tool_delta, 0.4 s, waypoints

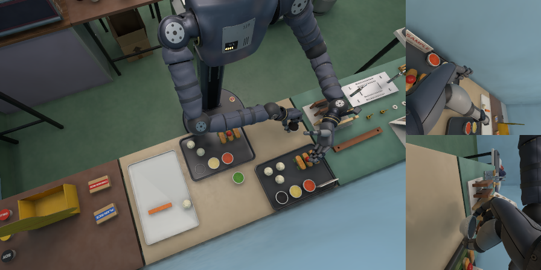R 431 970 362, 45 77 -46, 71 0 70, 33, tips 15 13 124, 15 79 125, 6 44 68, -10 40 60, -21 39 55. L 423 819 214, -92 -9 -39, -33 -36 87, 96, tips 15 12 123, 21 -106 124, 4 -106 125, -13 -107 122, -28 -104 102. Base. Camera 1041, -1 95 31, 100 1 0

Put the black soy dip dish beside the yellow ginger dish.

R517412468518500522485t501509499i501491499m500500497r500501497l500501498 L500500501500500500500
